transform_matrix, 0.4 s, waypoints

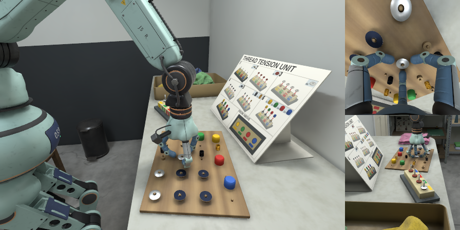R 429 -317 774, 0 0 -100, 22 98 1, 38, tips 0 -27 132, 24 13 132, -23 14 132. Camera 237 -686 1118, 37 83 -43, 90 -43 -5
matrix: -0.976 0.218 0.003 0.429 0.218 0.976 0.004 -0.317 -0.002 0.005 -1.000 0.774; gripper: 0.038; thumb: 0.000 -0.027 0.132; index: 0.024 0.013 0.132; middle: -0.023 0.014 0.132

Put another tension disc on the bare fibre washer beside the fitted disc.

gripper: 0.027; thumb: 0.000 -0.022 0.132; index: 0.018 0.011 0.132; middle: -0.018 0.010 0.132
